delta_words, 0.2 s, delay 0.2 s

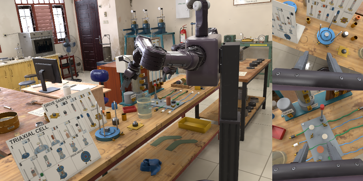R 212 513 2019, -29 85 44, 83 0 55, 50. L -97 384 1386, -46 87 19, 38 0 93, 50. Base. Camera 759, -2 28 96, 100 8 0

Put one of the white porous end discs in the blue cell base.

R left 3 down 69 away 34 tipnear 8 ccw 5 tipright 6 L right 0 B500500500
